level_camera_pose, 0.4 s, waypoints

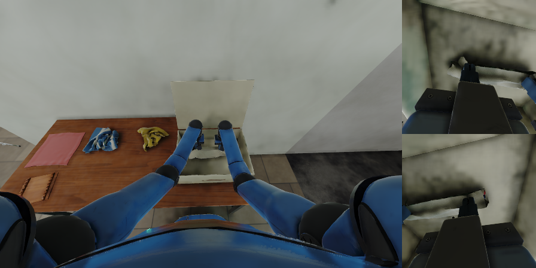R 133 798 477, 0 100 0, 100 0 4, 3. L -29 797 481, 0 100 0, 100 0 4, 2. Base. Camera 874, 0 80 60, 100 0 0
R533700369500600500600500504003 L493699370500600500600500504002 B500500500

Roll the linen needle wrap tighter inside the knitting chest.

R533698369500600500600500504000 L493699370500600500600500504001
